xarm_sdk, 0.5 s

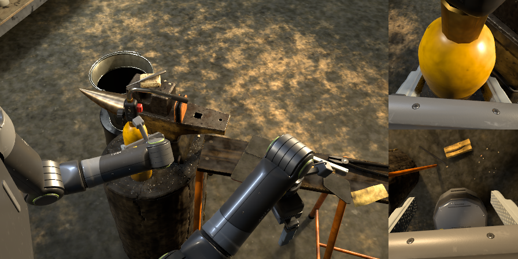R 600 18 349, 0 0 -100, 0 -100 0, 110. L 404 463 162, -14 77 -62, 98 18 0, 73. Camera 285 -322 1127, 24 61 -76, 94 -35 1
right.set_servo_cartesian([599.6, 18.3, 349.0, 179.9, 0.1, 0.0])
right.set_gripper_position(850)
left.set_servo_cartesian([404.2, 463.2, 161.7, -179.9, -51.3, 100.5])
left.set_gripper_position(561)

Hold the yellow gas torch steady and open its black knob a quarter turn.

right.set_servo_cartesian([600.2, 21.3, 350.7, 182.7, 0.9, 0.0])
right.set_gripper_position(541)
left.set_servo_cartesian([406.2, 459.7, 187.1, -179.5, -50.6, 97.0])
left.set_gripper_position(484)
